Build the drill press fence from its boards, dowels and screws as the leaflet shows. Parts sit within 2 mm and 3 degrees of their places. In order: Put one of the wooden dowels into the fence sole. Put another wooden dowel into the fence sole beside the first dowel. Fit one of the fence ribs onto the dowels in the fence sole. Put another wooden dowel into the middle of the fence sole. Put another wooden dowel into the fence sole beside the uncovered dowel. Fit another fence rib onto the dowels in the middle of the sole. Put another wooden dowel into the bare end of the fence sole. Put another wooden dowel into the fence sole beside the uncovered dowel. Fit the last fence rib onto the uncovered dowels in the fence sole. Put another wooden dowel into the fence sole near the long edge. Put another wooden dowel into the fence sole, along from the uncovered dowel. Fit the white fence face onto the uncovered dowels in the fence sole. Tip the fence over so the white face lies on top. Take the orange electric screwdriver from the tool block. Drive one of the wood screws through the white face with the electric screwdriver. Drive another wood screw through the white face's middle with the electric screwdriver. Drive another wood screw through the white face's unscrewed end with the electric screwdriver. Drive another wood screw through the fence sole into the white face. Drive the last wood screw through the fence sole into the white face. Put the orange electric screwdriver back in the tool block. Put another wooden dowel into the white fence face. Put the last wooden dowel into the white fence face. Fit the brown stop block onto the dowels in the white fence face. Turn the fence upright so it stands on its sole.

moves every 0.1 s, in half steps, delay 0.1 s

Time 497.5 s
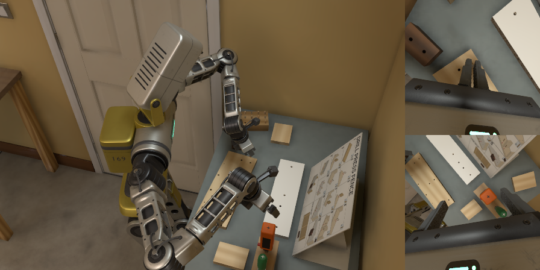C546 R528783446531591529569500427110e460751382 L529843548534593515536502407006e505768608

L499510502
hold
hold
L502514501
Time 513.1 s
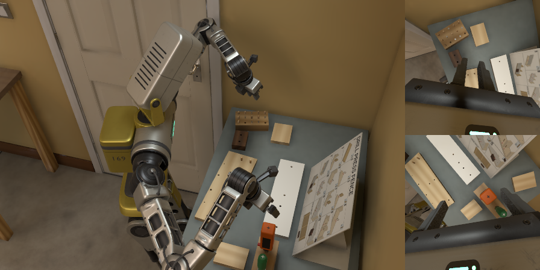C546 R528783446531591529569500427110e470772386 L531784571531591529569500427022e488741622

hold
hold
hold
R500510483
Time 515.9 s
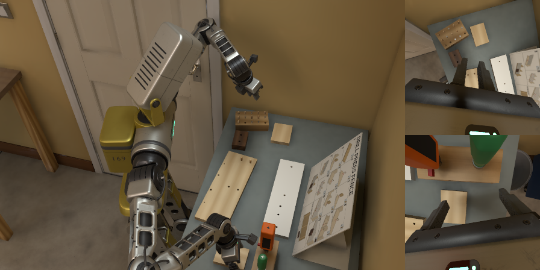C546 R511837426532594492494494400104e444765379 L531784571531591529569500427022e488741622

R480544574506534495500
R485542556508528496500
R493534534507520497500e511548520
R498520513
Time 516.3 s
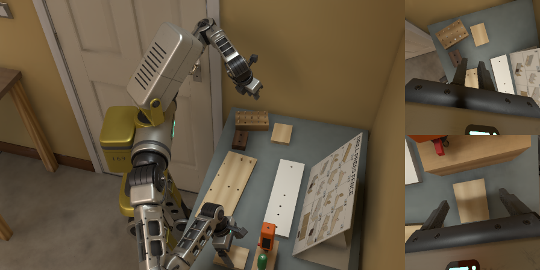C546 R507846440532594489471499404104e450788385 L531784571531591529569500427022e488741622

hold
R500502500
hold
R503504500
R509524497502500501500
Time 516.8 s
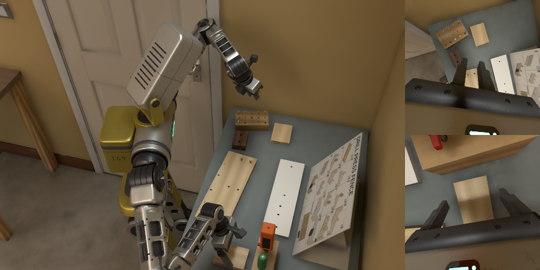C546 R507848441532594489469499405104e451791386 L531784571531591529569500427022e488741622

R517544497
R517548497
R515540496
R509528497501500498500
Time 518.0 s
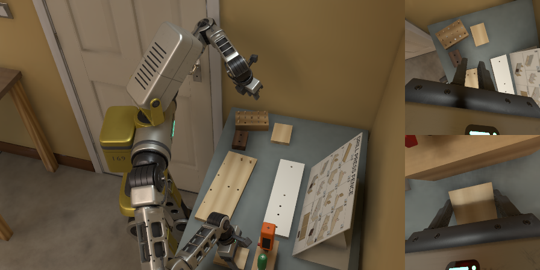C546 R511859440532594490469500405082e451796388 L531784571531591529569500427022e488741622

R500500500500500500490
R500500500500500500490
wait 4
R500488500 L500484490498506499500
R500474500 L499466477496512495500
R500454500 L496444463493520493500
R500442500 L493430454490526493522
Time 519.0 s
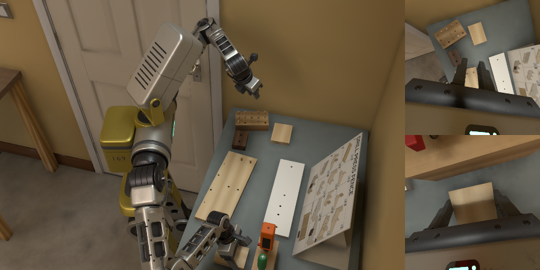C546 R511857440532594490469500405082e451795388 L531780569533591526566498424022e488740621

R502440501 L494424449489528492500
R503444507 L494424449489530492500
R508442530500504503500 L495424448489530492500
R514440556501510508500 L496428446490530490500
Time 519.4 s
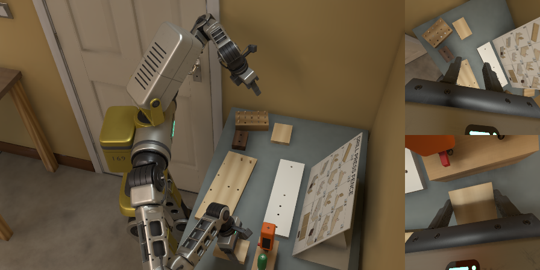C546 R512845440532594490469500405082e453791387 L530765559543590512548488413044e488734619

R513450558504518515500e584548554 L506444446488528489500e503476485
R508462547507524522500e584518544 L515464447489528492500
R506470541507528525500e580498536 L521494463490522493500
R506470541507528525500e574488534 L521520480493516495500
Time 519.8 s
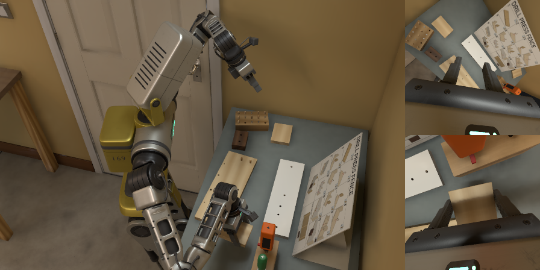C546 R514834451521597489458499409082e468799396 L531752547549587494528478406044e489730616

R506470543507528525500e569480531 L515522496495510497500
R505472545508528523500e563474529 L506510499498504499500
R503472544508528523500e557472527
R505470542507528525500e550468526
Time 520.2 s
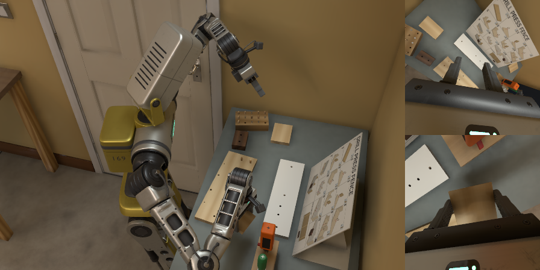C546 R515828460502600492440495420082e483795403 L534755544551585487520474405044e490733617

R506470543507528525500e548464526 L499500502
R507470546508528523500e541462521
R505470545508528523500e536462518
R505470545510528524500e533460518
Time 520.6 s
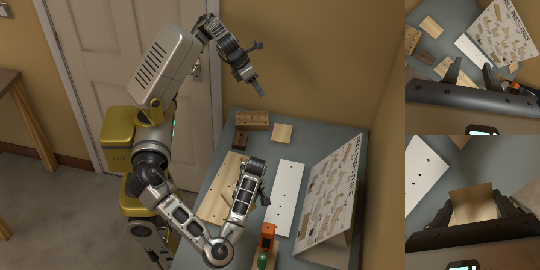C546 R516821469483599499426486434082e494788408 L534755544551585488520475405044e490733617

R508470545509528526500e531460519
R508468545507528525500e528458519
R507468546508528523500e523460516
R507470546508530523500e521472519
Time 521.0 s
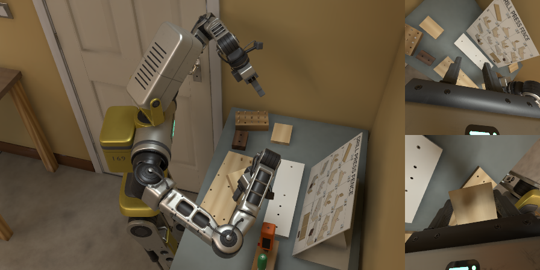C546 R517815479466593510417475449082e501779413 L534755544551585488520475405044e490733617

R508470547508528523500
R508468547508528523500
R508468547507528525500
R510468546507528525500
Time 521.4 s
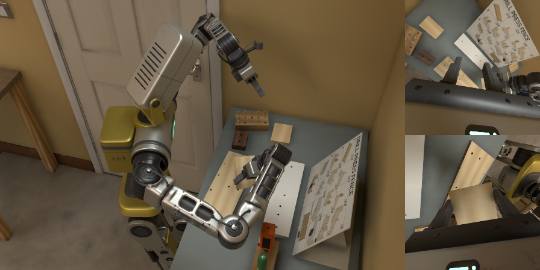C546 R519808489454586524414463466082e505775418 L534755544551585488520475405044e490733617

R510468546508528523500
R508468547508528523500
R510468548508528523500
R510468548508528523500
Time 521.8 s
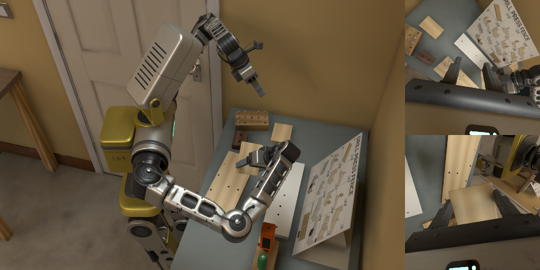C546 R521801499446575539416449482082e507776423 L534755544551585488520475405044e490733617

R511468547507530525500
R511468547507528525500
R514468546508528523500
R513468548508528523500
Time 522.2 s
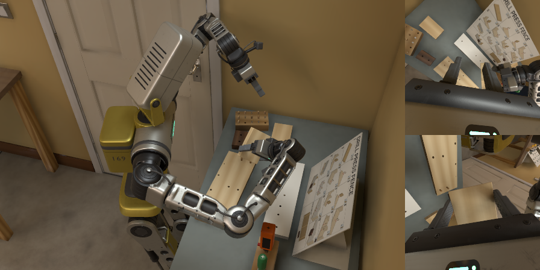C546 R523795510444562554424435496082e509777427 L534755544551585488520475405044e490733617

R514468546508530523500
R511466547508528523500e504482501
R511466547507528525500e507448490
R516466547508528523500e510428492
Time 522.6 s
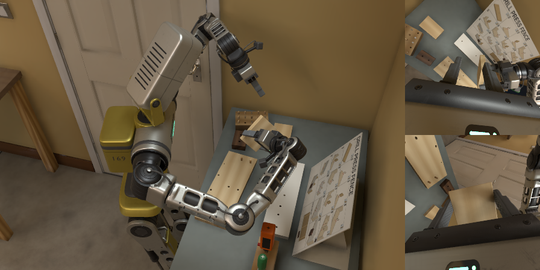C546 R526787521447547570439421507082e510773428 L534755544551585488520475405044e490733617

R522458559506522516500e513434516
R524452570503514509500e520438545
R519456567502506504500e515448555
R514468549e511468544
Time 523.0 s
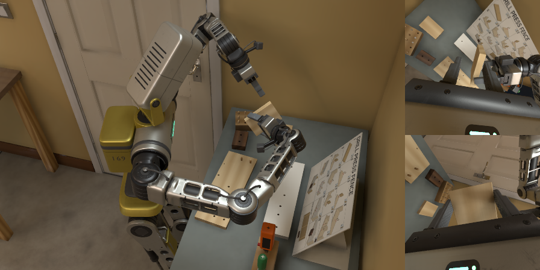C546 R530779533452540578449415512082e513762432 L534755544551585488520475405044e490733617

R507480525e506484526
hold
R500500500
hold
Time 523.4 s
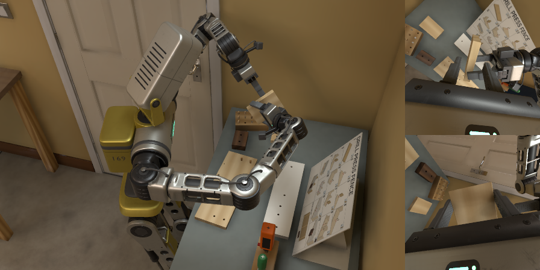C546 R532774539453539579449415512082e514758439 L534755544551585488520475405044e490733617

L503502500
L509514497
L519528494
L522534493
L521534495
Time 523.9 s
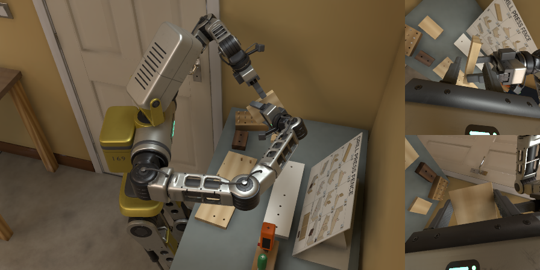C546 R532774539453539579449415512082e514758439 L536758544550585488520475405044e491734616

L518532495
L518530495
L515524496
L511518498
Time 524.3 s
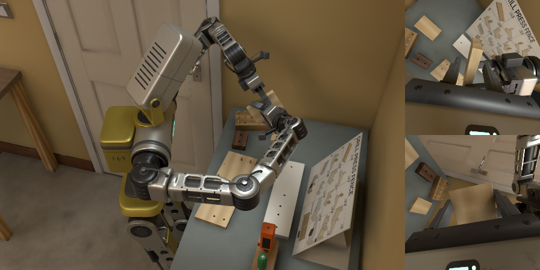C546 R532774539453539579449415512082e514758439 L540765543550585488520475405044e493737616

L506510499500498500500
hold
hold
L500498500500500500460
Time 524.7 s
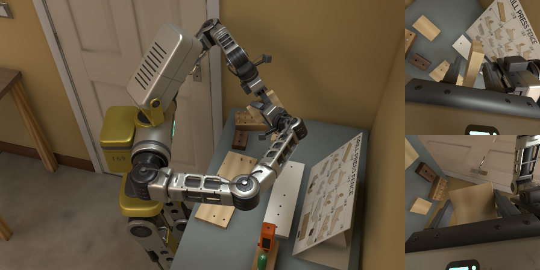C546 R532774539453539579449415512082e514758439 L542768542551585488521475406044e494738616

L500498500500500500460
L500500500500500500470
hold
hold
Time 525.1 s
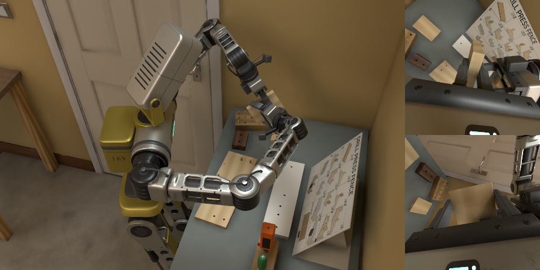C546 R532774539453539579449415512082e514758439 L542768543550586488520475405018e494738616

hold
R500500500500502500522
hold
R500500500500500500500
hold
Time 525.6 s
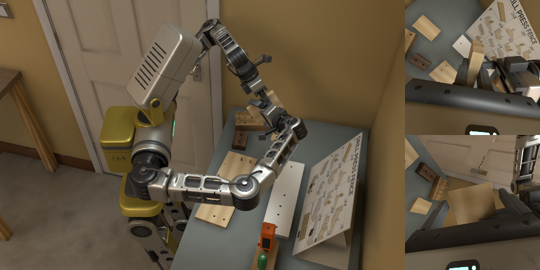C546 R532774539453539579450415512104e514758438 L542768542550586488521475406018e494738616

R506496492
R513490478e497480491
R526480460e494468484 L495502504
R533472445e494464484 L489506516
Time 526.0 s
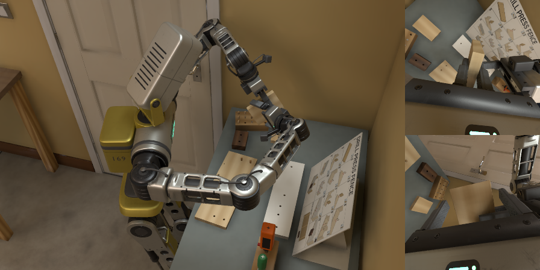C546 R534773536453539579450414512104e514756438 L542768543550586488521475406018e494738616

R532474444498498496500e493470485 L483512527502504501500
R526480455494494491500 L479518534504508505500
R520486453490490483500 L473530539505514511500
R519488438484486477500 L464548545509520516500
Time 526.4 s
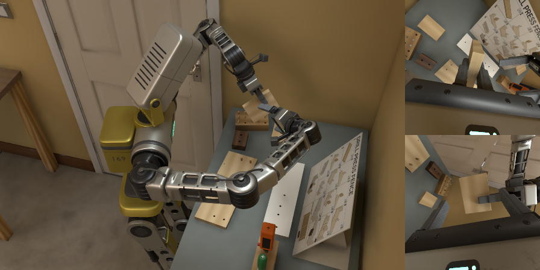C546 R540768525453543577445417513104e512750435 L538771548548587488517477404018e490741620

R513496422482484473500 L462566537512526518500
R499506414482482470500 L469582517512526518500
R489516412479482471500 L477592498512526518500e503522502
R484520411479482471500 L480594491512526518500
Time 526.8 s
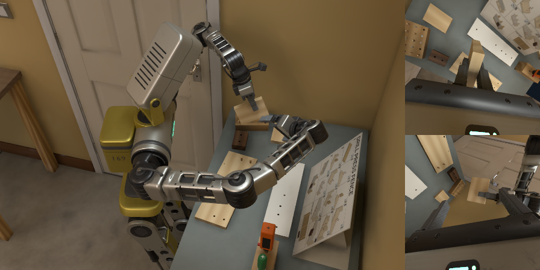C546 R541768506456564562426435515104e509742428 L530789554532594488500487401018e484749626

R480522413478482472500 L482592487512526518500
R479524412478482472500 L483590486512526518500
R479524412478484472500 L486590485512526518500
R477524411477484474500 L486592485512524518500
